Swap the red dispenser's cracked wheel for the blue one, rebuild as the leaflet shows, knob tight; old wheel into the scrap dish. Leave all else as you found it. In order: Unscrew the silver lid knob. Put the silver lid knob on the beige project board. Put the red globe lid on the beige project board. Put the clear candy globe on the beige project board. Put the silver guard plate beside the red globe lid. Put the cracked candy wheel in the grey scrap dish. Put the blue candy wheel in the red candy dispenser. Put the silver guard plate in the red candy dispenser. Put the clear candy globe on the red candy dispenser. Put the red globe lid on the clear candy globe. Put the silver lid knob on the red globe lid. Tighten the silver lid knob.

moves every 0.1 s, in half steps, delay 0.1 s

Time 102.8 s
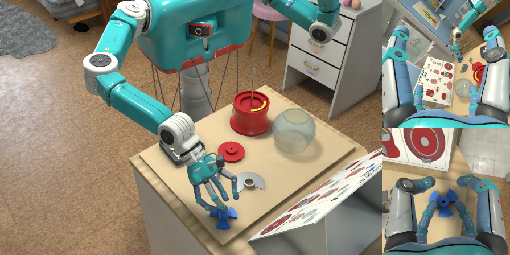C544 R513699388552571452415550481047t500469623i530500623m500530623r470500624e432650463 L569616525439507421421500562126t500573623i573500623m500427623r427500623e620682575

R504534502t500501500
R502530502r497500500
R500522502i502500500r498500500
hold
hold
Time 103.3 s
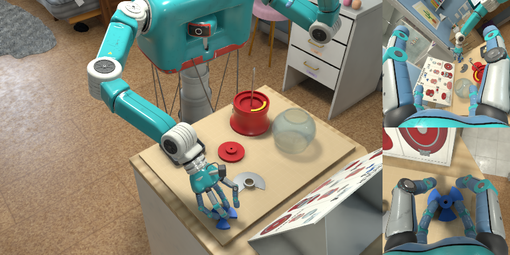C544 R514707389552571452415550482044t500471623i529500623m500529623r471500623e434654463 L569616525439507421421500562126t500573623i573500623m500427623r427500623e620682575

hold
R500498502
Rm500497501r503500501
hold
hold
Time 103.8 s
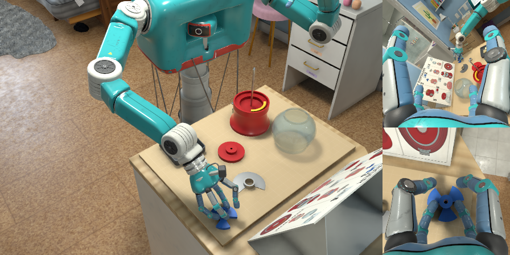C544 R514707389552571452415550482044t500471623i529500623m500528623r472500624e434654463 L569616525439507421421500562126t500573623i573500623m500427623r427500623e620682575

Rm500497501r503500501
Rm500497501r503500501
Rm500497501r503500501
Rm500496500r504500500
Rm500495500r505500500
Rr505500499
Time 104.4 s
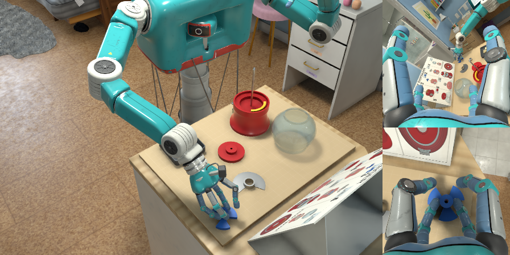C544 R514707389552571452415550482039t500471623i529500623m500523625r476500625e434654463 L569616525439507421421500562126t500573623i573500623m500427623r427500623e620682575

Rm500495500r505500500
Rm500494499r506500499
hold
hold
R498476502
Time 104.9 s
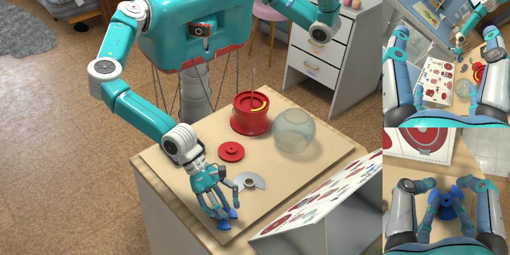C544 R514707389552571452415550482037t500471623i529500623m500522626r478500626e434654463 L569616525439507421421500562126t500573623i573500623m500427623r427500623e620682575

R500454504
R503436518500498500500
R510428537500494500500
R515430557500490500500
R520436573500486500500e470456506
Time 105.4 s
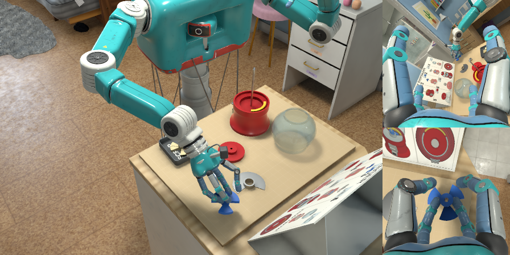C544 R516694394554571454416550479037t500471623i529500623m500522626r478500626e431648463 L569616525439507421421500562126t500573623i573500623m500427623r427500623e620682575

R521438581500484500500
R523438584500484500500
R523438582502486500500
R523436582502486498500
R523438584500484500500
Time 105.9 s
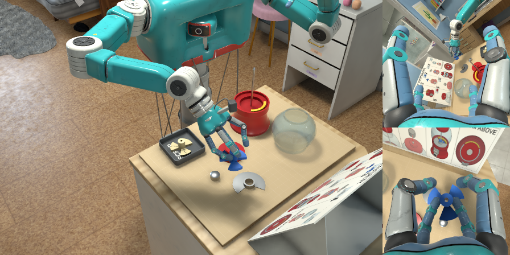C544 R522677416559571462420550467037t500471623i529500623m500522626r478500626e424637465 L569616525439507421421500562126t500573623i573500623m500427623r427500623e620682575

R523438582500484500500
R523436582500484500500
R521438581500484500500
R523440584500484500500
R523442584502486500500e510466507
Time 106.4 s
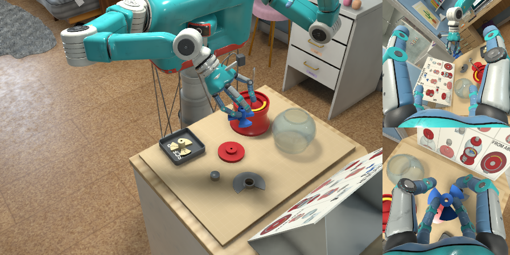C544 R528660438565570471426550456037t500471623i529500623m500522626r478500626e423630467 L569616525439507421421500562126t500573623i573500623m500427623r427500623e620682575

R525448588502484500500
R526458592500484500500
R528470596500484500500
R528480598500484500500
R526492594500484500500
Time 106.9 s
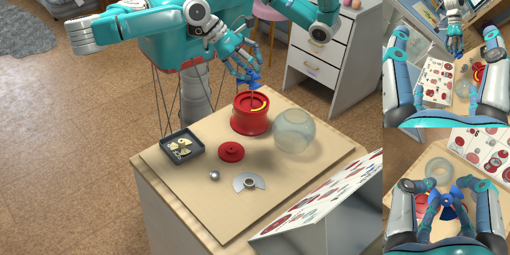C544 R536649463568571481433550445037t500471623i529500623m500522626r478500626e427622468 L569616525439507421421500562126t500573623i573500623m500427623r427500623e620682575

R523500586500486500500
R518504567500488500500
R513506547500492500500
R507502524
hold
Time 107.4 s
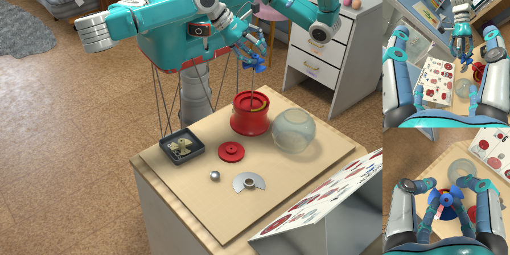C544 R541650482570571488439550439037t500471623i529500623m500522626r478500626e435620468 L569616525439507421421500562126t500573623i573500623m500427623r427500623e620682575

hold
R498498500
hold
hold
R498498500
R496500498
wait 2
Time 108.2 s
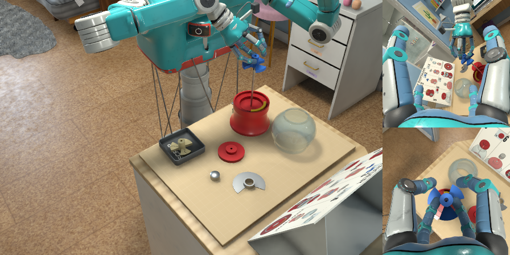C544 R541651481570571488439550439037t500471623i529500623m500522626r478500626e435621468 L569616525439507421421500562126t500573623i573500623m500427623r427500623e620682575

hold
R500504502
R500508502
R500510502
R500510502e498500500
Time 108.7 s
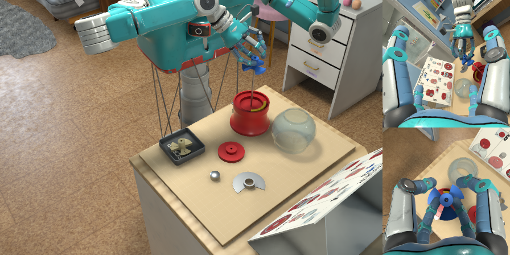C544 R541652481570571488439550439037t500471623i529500623m500522626r478500626e435621467 L569616525439507421421500562126t500573623i573500623m500427623r427500623e620682575

R498510502
R498506502
R498504502
hold
hold
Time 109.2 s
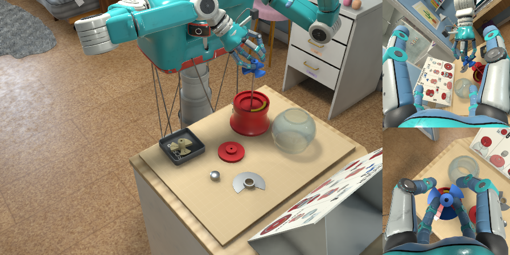C544 R541655481570571488439550439037t500471623i529500623m500522626r478500626e434622467 L569616525439507421421500562126t500573623i573500623m500427623r427500623e620682575

hold
R500514502
R500532502
R500546500
R500554500
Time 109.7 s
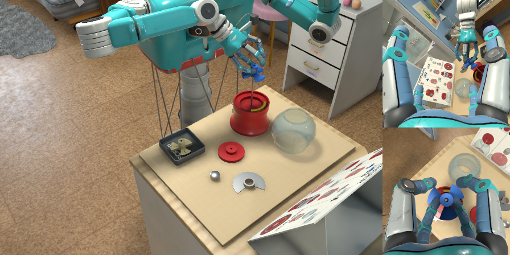C544 R541660481570571488439550439037t500471623i529500623m500522626r478500626e435624467 L569616525439507421421500562126t500573623i573500623m500427623r427500623e620682575

R498558500
R498558500
R500558500e504526494
R500560500e506528494
R498558500
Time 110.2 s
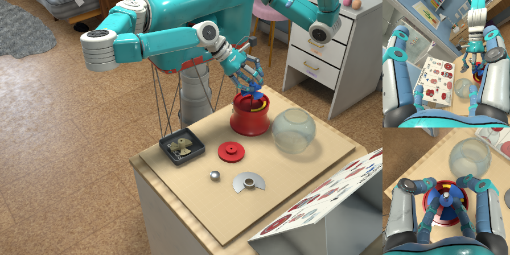C544 R541677481570571488439550439037t500471623i529500623m500521626r478500626e435632464 L569616525439507421421500562126t500573623i573500623m500427623r427500623e620682575

R498556500
R500548500
R500534500
R498516500
hold
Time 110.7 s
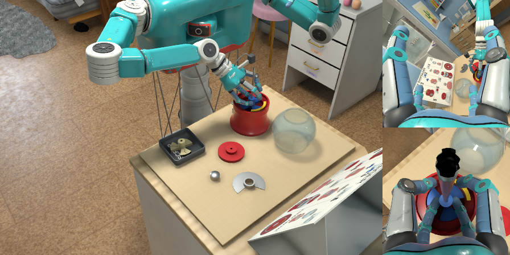C544 R541689482570570488439550439036t500471623i529500623m500520625r478500626e436641463 L569616525439507421421500562126t500573623i573500623m500427623r427500623e620682575

Rr504500499
hold
Rm500497499r503500499
R498502500500498502500m500499500r501500500
Rt500499500i501500500m500501500r499500500
R498500500t500497500i503500500m500502500r498500500
R498496500t500496500i504500500m500504500r496500500
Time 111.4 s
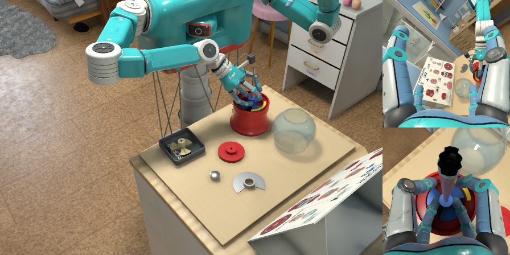C544 R541689482570571488439550438037t500471623i530500623m500521626r477500626e436641463 L569616525439507421421500562126t500573623i573500623m500427623r427500623e620682575

R500494500t500495500i505500500m500505499r496500499
R500488500t500493500i507500500m500514498r485500497
R498470502t500497500i504500500m500512498r485500496
R492452503t500501500i499500500m500509499r491500498
R469438508500502498500t500502500i498500500m500503499r498500499
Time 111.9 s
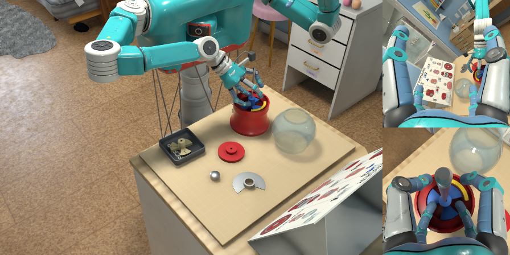C544 R541685481570571488439550438056t500464623i536500623m500533624r464500623e436639463 L569616525439507421421500562126t500573623i573500623m500427623r427500623e620682575

R445430513r502500501
R429428516500502500500e428444526
R427428514r502500500
R452420499500504500500
R481418477500506500500
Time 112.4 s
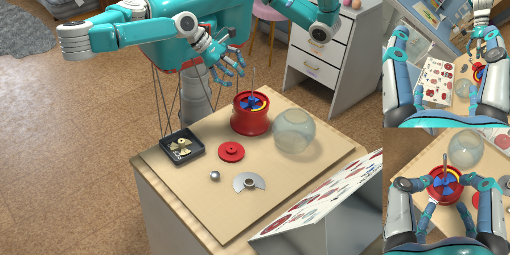C544 R525667484570570487438550439055t500465623i534500623m500534623r465500623e420627469 L569616525439507421421500562126t500573623i573500623m500427623r427500623e620682575

R504444440502508500500
R512476411500512500500
R514494397500512500500
R515498395500512500500
R514498397500512500500e519508491
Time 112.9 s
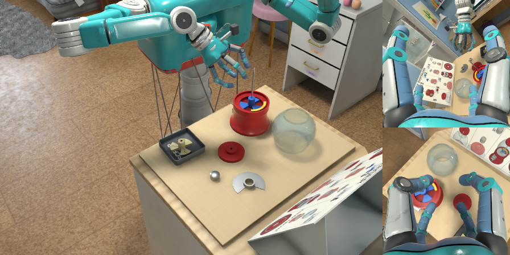C544 R527657463568571481433550446055t500465623i534500623m500534623r466500623e418624470 L569616525439507421421500562126t500573623i573500623m500427623r427500623e620682575

R514498397498512500500e527508490
R514504399498514498500e531512488
R514516401498516498500
R514528403498518500500
R514546411498520500500
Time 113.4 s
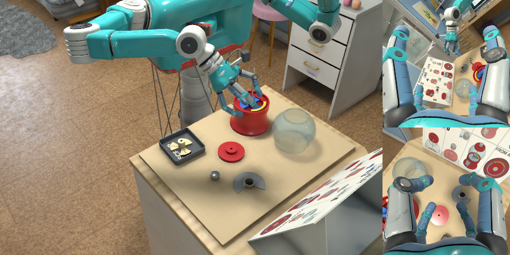C544 R531660434565570472426550455055t500465623i534500623m500534623r466500623e425628467 L569616525439507421421500561126t500573623i573500623m500427623r427500623e620682575

R511564427498522498500
R508578442500524498500
R507588458500524498500
R506594474498524500500
R503596488498522500500
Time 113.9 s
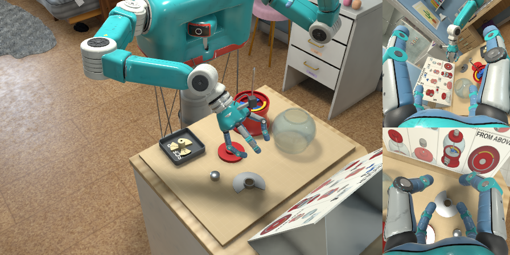C544 R534682417558570459419551471055t500465623i534500623m500534623r466500623e434637464 L569616525439507421421500561126t500573623i573500623m500427623r427500623e620682575

R500590496498520498500e518540495
R500570500498514498500
R500546502500510500500
R498520502
R498504502
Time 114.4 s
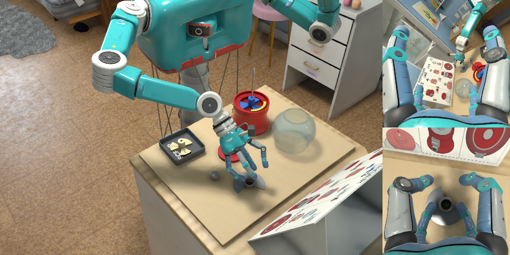C544 R534702416552570451416551483055t500465623i534500623m500534623r466500623e438647462 L569616525439507421421500562126t500573623i573500623m500427623r427500623e620682575

hold
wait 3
R500494502
hold
hold
hold
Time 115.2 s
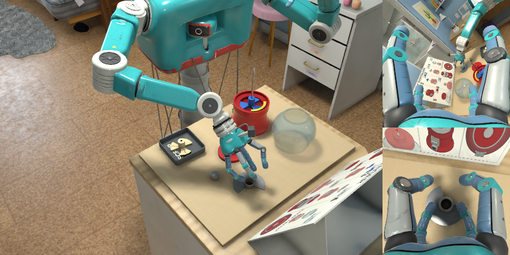C544 R534702415552570450415551483055t500465623i534500623m500534623r466500623e438648462 L569616525439507421421500562126t500573623i573500623m500427623r427500623e620682575

R498516500
R500534498
R500538498
R500532500
R500518502
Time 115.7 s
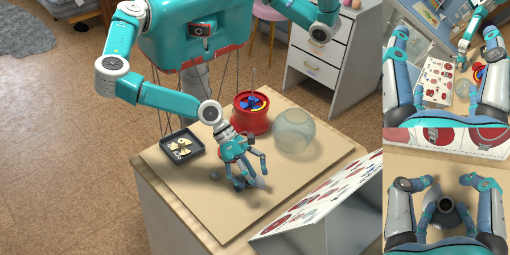C544 R534709415552570451415551483055t500465623i534500623m500534623r466500623e439651462 L569616525439507421421500562126t500573623i573500623m500427623r427500623e620682575

R498504502
R498498502
hold
Rt500504500i496500500m500496500r503500500
Rt500512500i488500500m500488500r511500500
R500500500t500504499i495500499m500495499r504500499
R500500500t500507498i489500497m500490497r510500497
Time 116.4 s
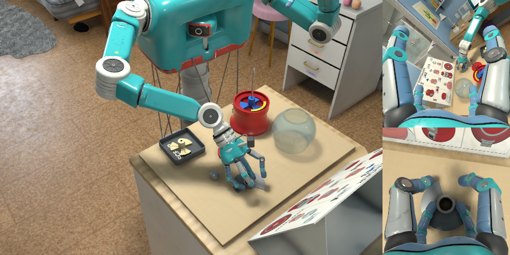C544 R534710415552570451415551483048t500469623i531500623m500531623r469500623e439653463 L569616525439507421421500562126t500573623i573500623m500427623r427500623e620682575

R500500502t500507497i488500495m500486495r514500495
Rt500508497m500486495
Rt500505498
R500498502t500501499
R500494502i499500500
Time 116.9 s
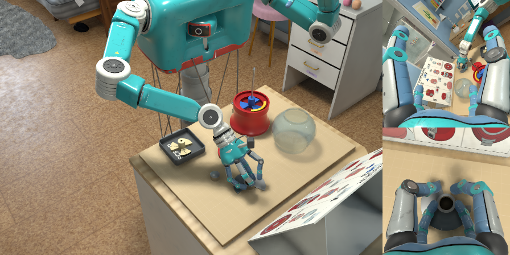C544 R534711415552570450415551483034t500480620i517500619m500528622r472500622e439653463 L569616525439507421421500562126t500573623i573500623m500427623r427500623e620682575

R500478502
R500456502
R499438512498498500500
R501426524498494500500e486454501
R503422544500488500500
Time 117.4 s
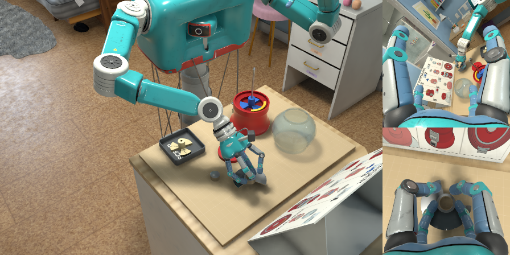C544 R534703416552570450416551482034t500480620i516500619m500528622r472500622e438649462 L569616525439507421421500562126t500573623i573500623m500427623r427500623e620682575

R504422562502484500500
R506424570500482500500
R508422573500480500500
R508424573500480500500
R508422573500480500500
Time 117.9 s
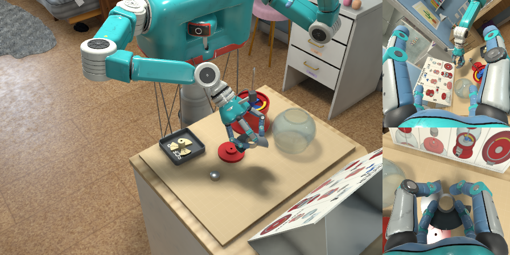C544 R536683432559569459419551470034t500480620i516500619m500528622r472500622e433637464 L569616525439507421421500562126t500573623i573500623m500427623r427500623e620682575

R506424572502480500500
R508424571502480500500
R508424571500482500500e499456512
R507426575500480500500e501458512
R509438583500478500500
